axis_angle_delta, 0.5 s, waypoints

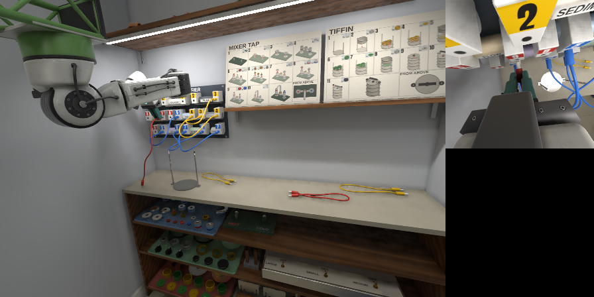R 941 221 380, 51 -1 -86, -2 -100 0, 13. Base. Camera -36 -528 476, 90 34 -26, 33 -94 -7

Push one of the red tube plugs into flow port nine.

position: 1.6 -0.1 0.0; gripper: 0.0
base: 0.0 0.0 0.0
